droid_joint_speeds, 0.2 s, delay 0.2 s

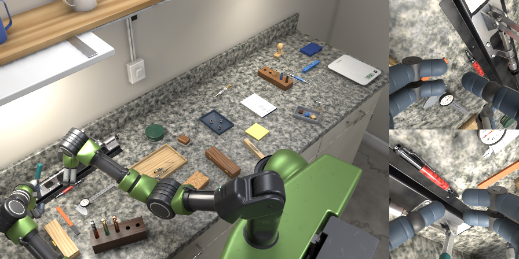R joints -13 57 61 -18 -88 -122, 798 -55 79, 10 31 -95, -73 67 14, 16, tips 0 -18 130, 12 16 130, -12 16 131. L joints -2 47 74 48 -71 140, 799 70 89, 26 -39 -88, 59 -66 46, 14, tips 0 16 129, 12 -15 131, -12 -15 131. Torso joints 509. Base. Camera -104 412 1206, 42 -58 -70, -81 -58 -1

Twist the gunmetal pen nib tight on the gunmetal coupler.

[-0.08, -0.14, 0.09, -0.08, 0.38, -0.53, 0.87, 0.000, 0.000, 0.000, 0.000, 0.000, 0.000, 0.000, 0.000, 0.000, 0.00, 0.00, 0.00, 0.00, 0.00, 0.00, 0.89, 0.000, 0.000, 0.000, 0.000, 0.000, 0.000, 0.000, 0.000, 0.000, 0.000, 0.000, 0.000, 0.00]
